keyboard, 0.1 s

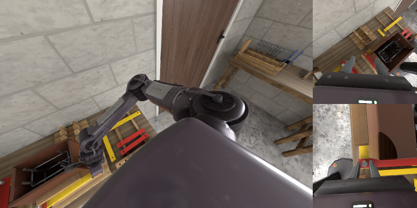R -328 666 54, -30 93 -21, -58 0 82, 27. L -672 396 7, 8 87 49, 99 0 -17, 60. Base. Camera 810, 0 80 60, 100 0 0

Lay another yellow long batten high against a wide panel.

R> d9 r4 w9 e1
